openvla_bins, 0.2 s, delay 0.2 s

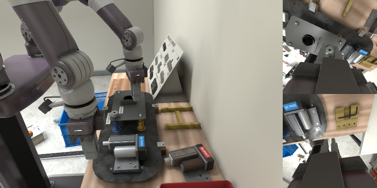R -126 146 488, 5 87 48, 3 48 -88, 13. L -21 6 751, 4 87 49, 26 47 -85, 28. Base. Camera 497, -5 -87 -48

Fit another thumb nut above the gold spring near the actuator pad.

128 128 128 128 128 128 34 131 135 123 128 128 128 2 128 128 128
